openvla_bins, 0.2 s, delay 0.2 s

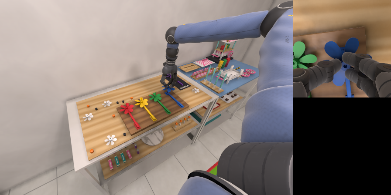R 162 -94 931, 1 75 66, 94 -22 25, 2, tips 0 -12 177, 15 9 178, -15 16 178. Base. Head -28 41. Camera 659, 0 -75 -66

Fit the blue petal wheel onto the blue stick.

128 131 130 128 128 128 0 128 128 128 128 128 128 128 128 128 128 128 128 128 128
